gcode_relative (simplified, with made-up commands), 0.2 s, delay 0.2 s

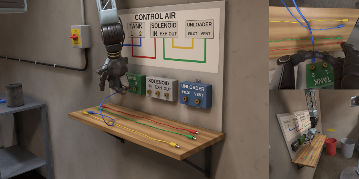R 622 -160 127, 28 10 -95, 35 91 20, 0, tips 0 -13 158, 30 95 176, 0 8 160, -30 95 176. Camera -527 -886 433, 85 48 -21, 48 -88 -3

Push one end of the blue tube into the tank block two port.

G91 G1 X0.3 Y-0.4 Z-0.1
M100 (middle) 0.0 2.0 1.5
